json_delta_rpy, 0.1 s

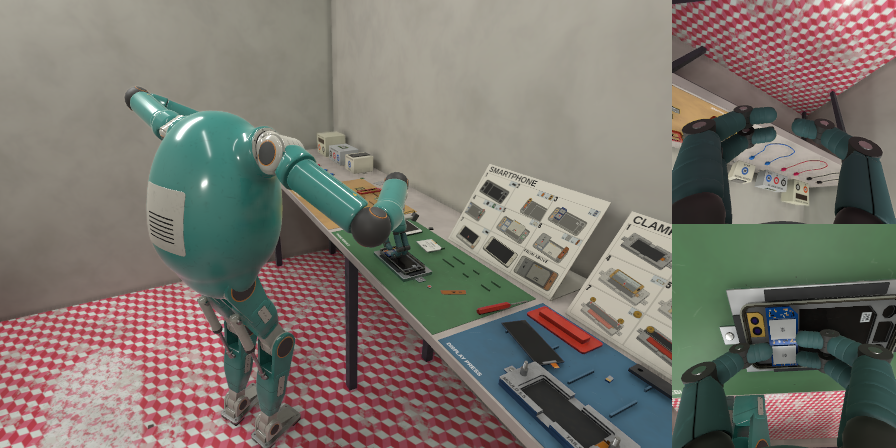R 269 -456 20, 0 -1 -100, -50 -86 1, 22, tips 0 -20 129, 12 19 130, -12 19 130. L 387 383 116, 37 -9 -92, -5 99 -12, 14, tips 0 16 129, 12 -15 131, -12 -15 131. Base. Camera -706 -959 626, 73 54 -42, 59 -81 -2

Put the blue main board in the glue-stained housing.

{"right": {"position": {"x": -0.1, "y": -0.2, "z": -1.2}, "grip": 0.15}}
